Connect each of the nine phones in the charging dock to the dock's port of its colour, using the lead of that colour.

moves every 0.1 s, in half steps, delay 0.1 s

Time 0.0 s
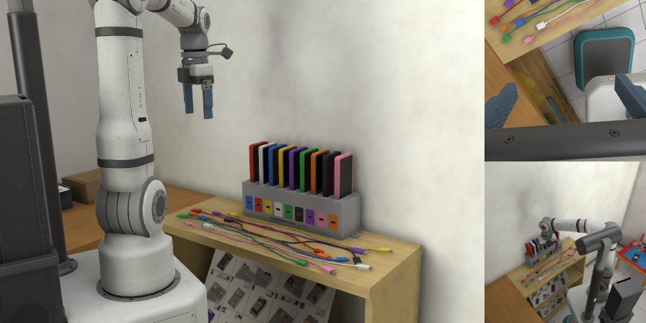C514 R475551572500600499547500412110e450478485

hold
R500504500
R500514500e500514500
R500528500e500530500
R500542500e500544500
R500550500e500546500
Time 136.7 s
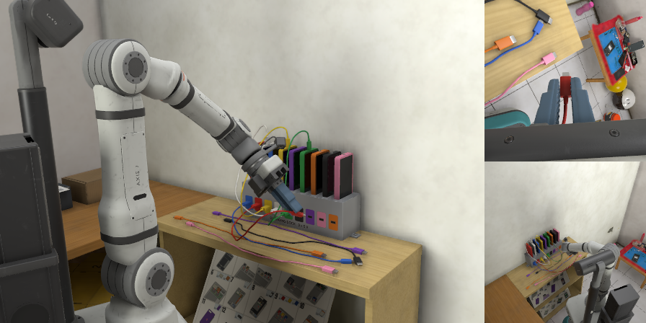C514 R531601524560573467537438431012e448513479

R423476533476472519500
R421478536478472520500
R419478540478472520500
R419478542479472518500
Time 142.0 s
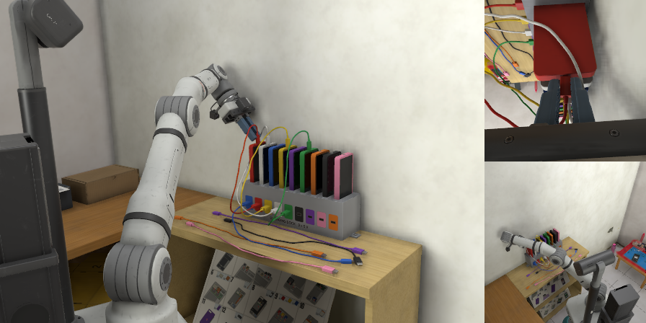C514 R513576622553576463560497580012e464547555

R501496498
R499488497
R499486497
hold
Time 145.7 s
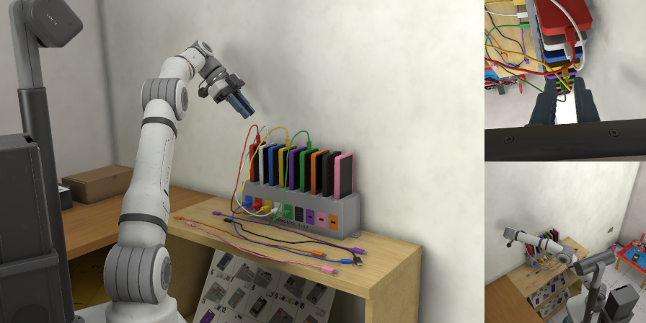C514 R509558618562575476554481582019e459536543

R519510437527526492500
R517512436530528491500
R519516437530528491500
R520514435529528493500
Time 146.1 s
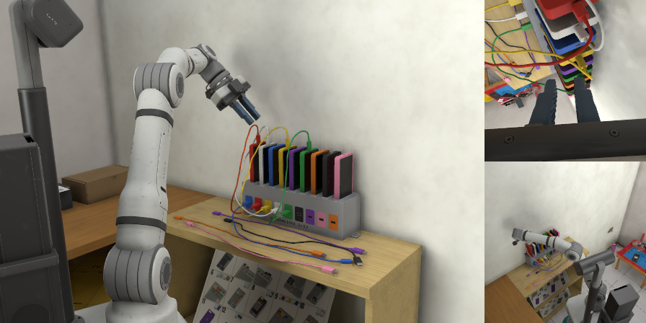C514 R513561606562575479566463566019e458526529

R520514435529528493500
R520516438529528493500
R522516439528528490500
R521516441528526490500
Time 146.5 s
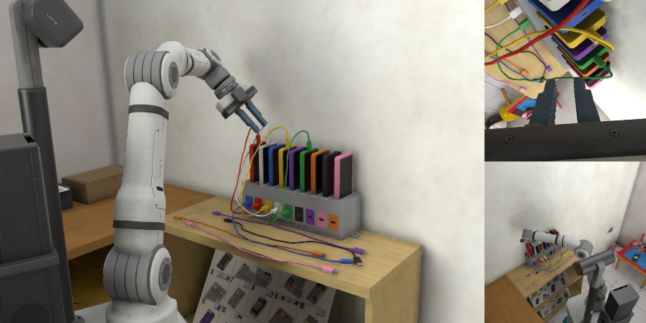C514 R517564593563576482574448543019e458520515

R520518443529526493500
R523518442529528493500
R524520445529528493500
R522522448530528491500
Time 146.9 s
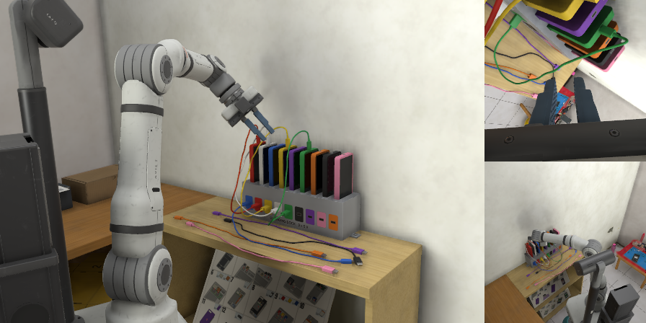C514 R522569580565575486576437514019e456515501

R522524448530528491500
R524526449527528492500
R525530450527528492500
R527532451529528493500
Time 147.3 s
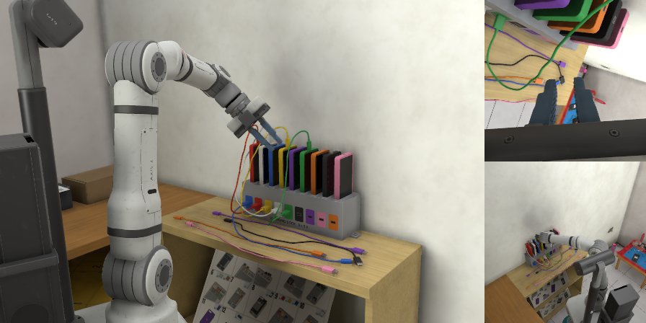C514 R526574569567573488572432486019e454514492

R526534453529528493500
R530536455529526493500
R531540453527528492500
R532542451529528493500
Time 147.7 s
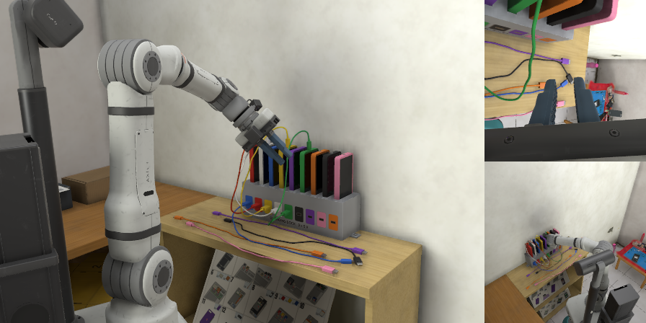C514 R531581561568573490565434463019e453513488

R532544454529528493500
R533544457529528493500
R535546458527528492500
R537548459527528492500
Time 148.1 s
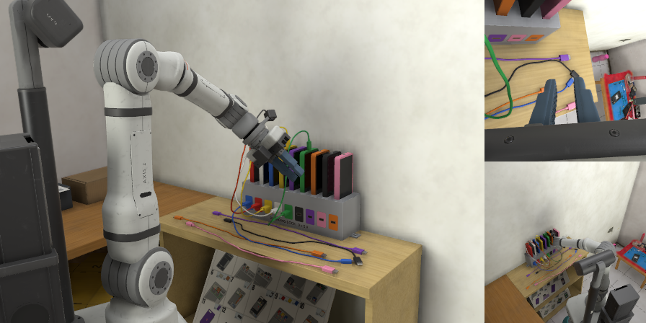C514 R538590552570571490552441438019e452513485

R537548459528528490500
R536548460530528491500
R534548464529528493500
R534548464529528493500
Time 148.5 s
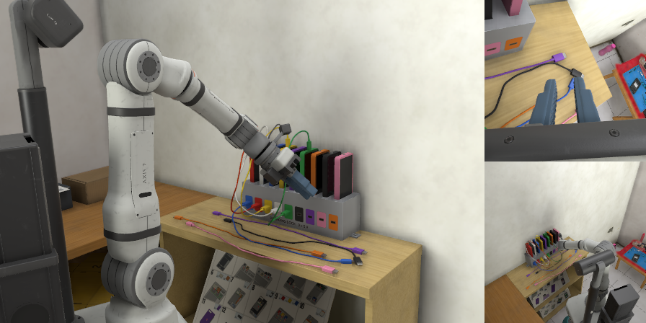C514 R545599544572569490534452419019e453513486

R535548465527528492500
R535546465529528493500
R534546468529528493500
R532546467529530493500
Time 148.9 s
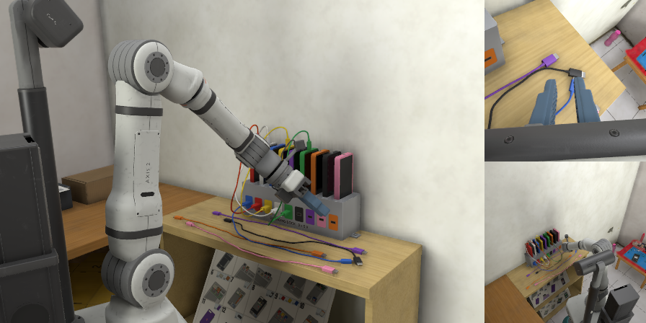C514 R553610536573567489513470405019e459514490

R531544469527530492500
R531542469528528490500
R529540473528528490500
R527538476527526492500
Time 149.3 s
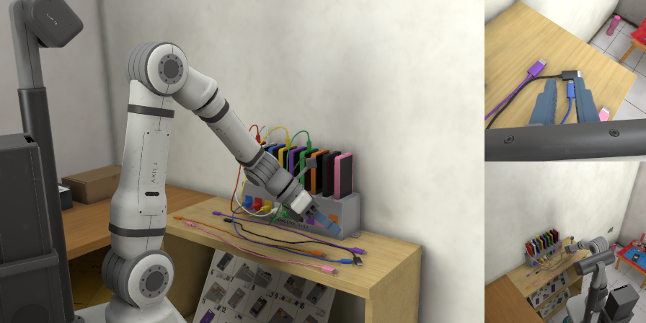C514 R558618531575565487495487401019e464515494

R521530482521520495500
R514518487514514496500
R507506492
R502502497503504499500
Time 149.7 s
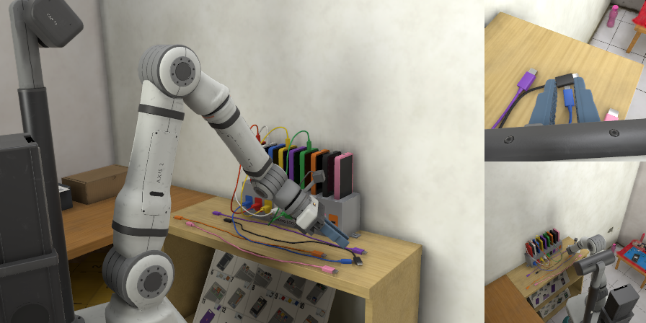C514 R562623527576564486481500402019e470517497

hold
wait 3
R499500502
hold
hold
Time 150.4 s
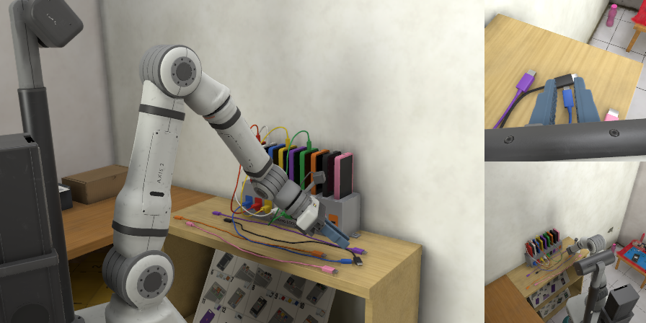C514 R562623527575564485481500402019e470517497

hold
R498516499500496500500
R497532501500492500500
R497542501500492500500
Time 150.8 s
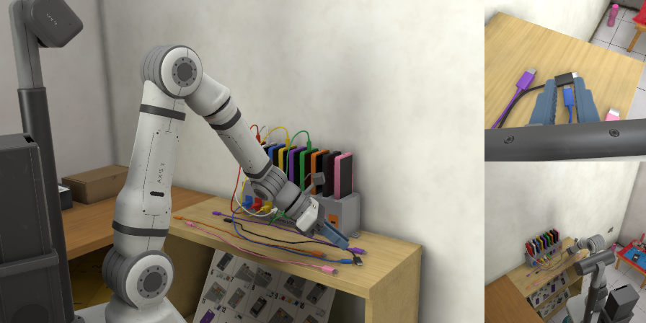C514 R562625527576564487482500402019e470517497

R499538502500494500500
R500534500500496500500
R500526500
R500516500
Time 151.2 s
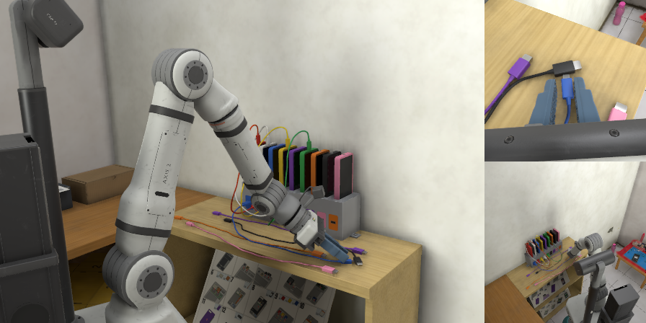C514 R562632527576564489486500401019e475519501

hold
R500504500
hold
R500504500501500503481
hold
